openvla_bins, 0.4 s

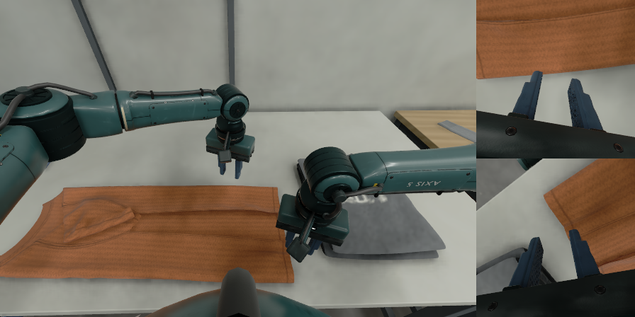R 127 178 429, 0 75 67, -95 -22 24, 33. L -21 36 572, -3 73 68, -94 -25 22, 33. Base. Head 0 42. Camera 1335, 0 -74 -67

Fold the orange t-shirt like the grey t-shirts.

111 144 132 128 95 99 77 187 141 139 128 99 98 76 128 128 128 128 128
